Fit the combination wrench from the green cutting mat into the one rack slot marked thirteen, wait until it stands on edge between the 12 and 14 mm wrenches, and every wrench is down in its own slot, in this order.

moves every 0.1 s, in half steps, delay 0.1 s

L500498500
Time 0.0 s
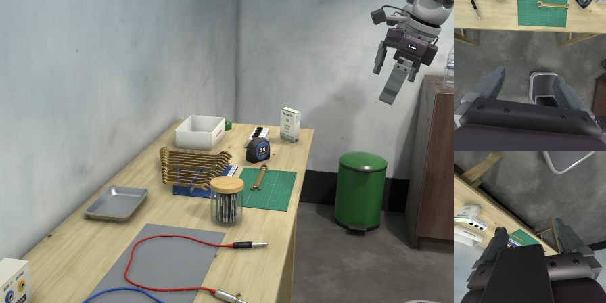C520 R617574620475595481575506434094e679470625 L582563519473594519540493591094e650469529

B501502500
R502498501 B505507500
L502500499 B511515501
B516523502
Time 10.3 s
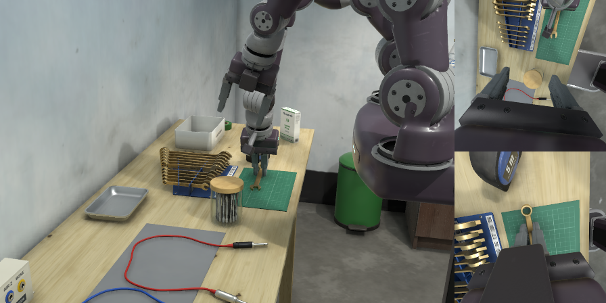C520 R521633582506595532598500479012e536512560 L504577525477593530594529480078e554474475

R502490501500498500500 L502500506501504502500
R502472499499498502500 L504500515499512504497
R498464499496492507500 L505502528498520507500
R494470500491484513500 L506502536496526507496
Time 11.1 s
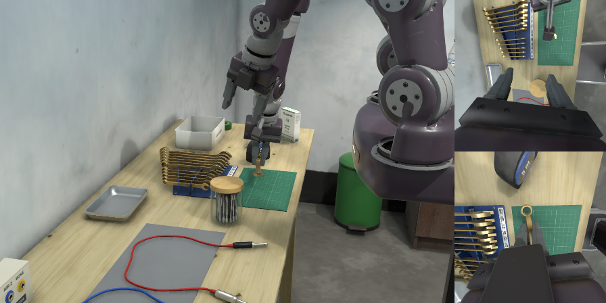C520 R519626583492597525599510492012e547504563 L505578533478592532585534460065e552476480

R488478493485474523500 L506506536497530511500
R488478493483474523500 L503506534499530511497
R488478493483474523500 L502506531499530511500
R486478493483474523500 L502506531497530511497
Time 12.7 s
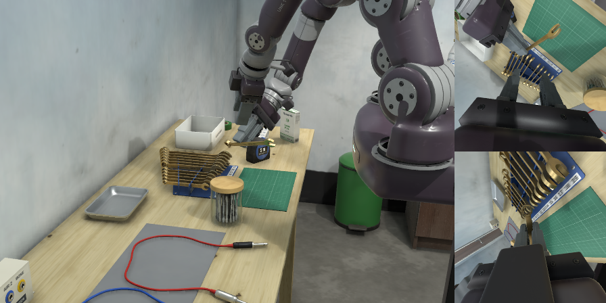C520 R505610576441567455555574538012e564512580 L505587559481589542510544411040e546487495

R483482484485474523500 L499514513499528513500
R483482484485476523500 L499514511497528511497
R486484485487478520500 L500512506499524511500
R489486489488482518500 L499510504498518509500
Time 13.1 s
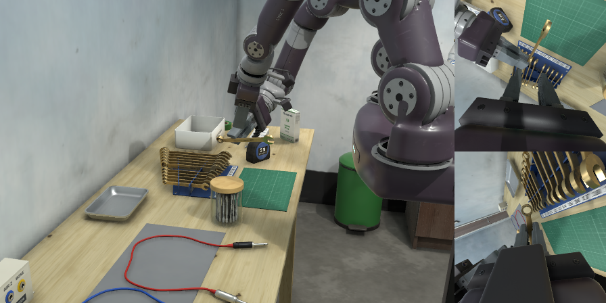C520 R500606573442550435532587538012e560519585 L505591562482588544484541410034e544491498

R495490491492488510500 L501504502500512506500
R498494494 L502500499
hold
hold
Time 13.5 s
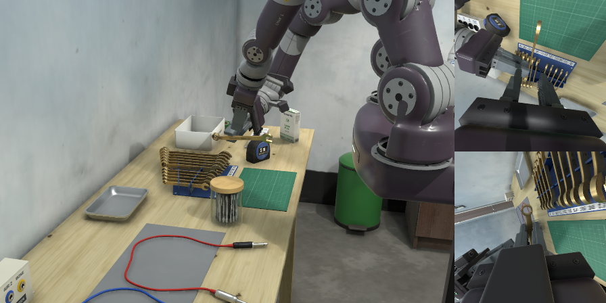C520 R498604571445541427521591535012e558523587 L505593563483588545474540412034e544492498

hold
hold
L506520509498500501500
L511540518496500501500
L513544517494500502500
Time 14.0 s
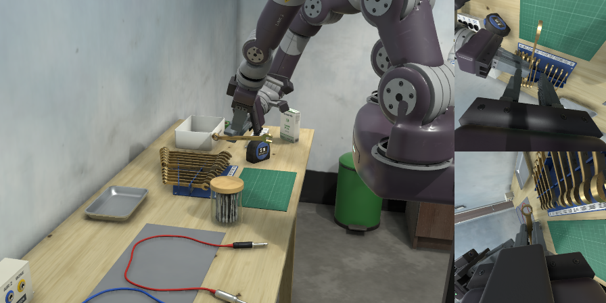C520 R498604571445541427522591535012e558523587 L505594564483588544474539412034e544493499

R502498499498500501500 L512536513
L508528508
L508524506500500500466
L505512503
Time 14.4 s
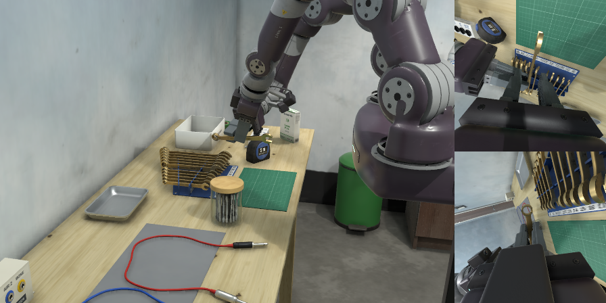C520 R498604572445541427521591535012e558524587 L507602568482589542474537411034e543498505

hold
hold
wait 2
R501498498500500500530
hold
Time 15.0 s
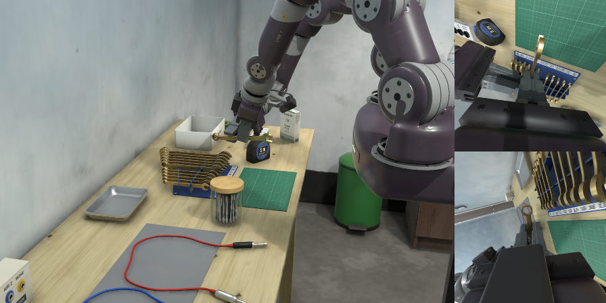C520 R499604571445541427521591535012e558523587 L507604568482589542474537411003e543500506

hold
L499498498
R508492506
R521484523 L501498498
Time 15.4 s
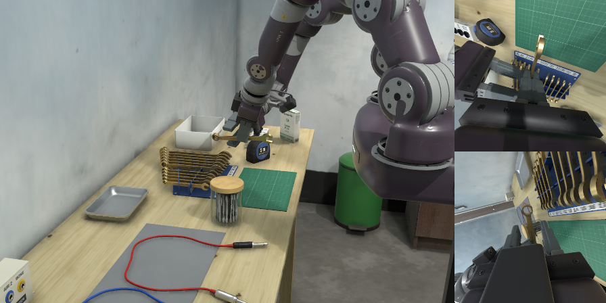C520 R499604571445541427522591535042e558523587 L507604568482589542474537411003e542500506

R534476543 L496498499499500502500
R544472555 L482500501497498503500
R550472561 L464502504495498503500
R550474563e536496527 L448504508493498504500e486506508
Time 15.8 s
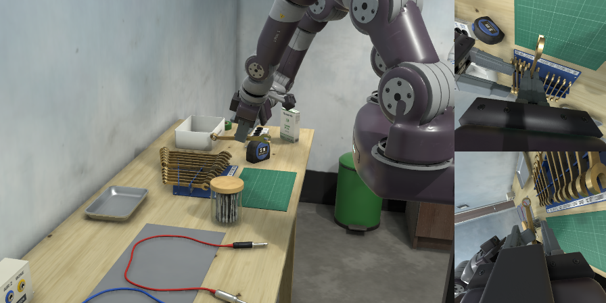C520 R505600580444541428522591535042e562521591 L505604568481589541474535410003e541500507

R547478558 L434508509488498508500e472530520
R540484547 L418514512484496510500e467546523
R527490532 L412522511481496513500e469562529
R514494513 L412532511477494516500e471578533
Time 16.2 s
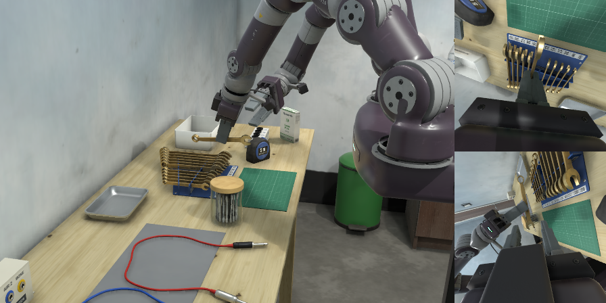C520 R514596592444541428522591535042e569520597 L492607571477592532474526407003e535506511

L424538510476494519500e480584534
L444542507478494518500e486584533
L468540503481496515500e497570528
L486536502488498509500e499556521
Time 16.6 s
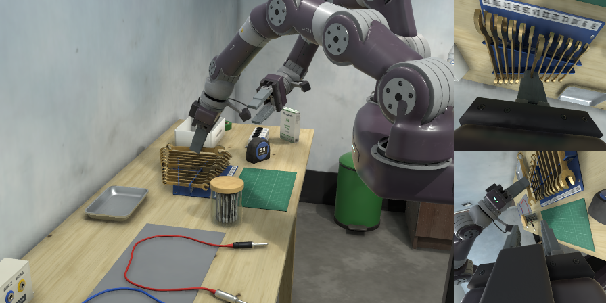C520 R516596594445541427522591535042e570520597 L476615573466593515476507403003e530523518

L496526501493500506500e501536512
R501498498 L499512498499500502500
L501500498
hold
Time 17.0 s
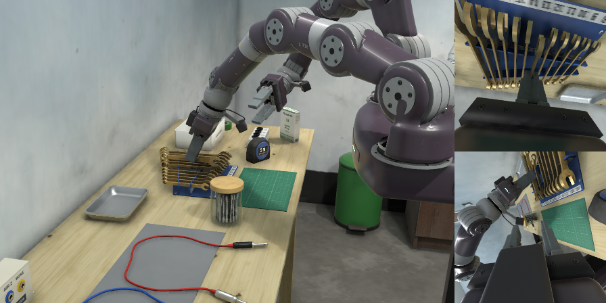C520 R516595594445541427522591535042e570520597 L473621574461592509477500403003e530531520

hold
hold
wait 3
L501508496
L503518495
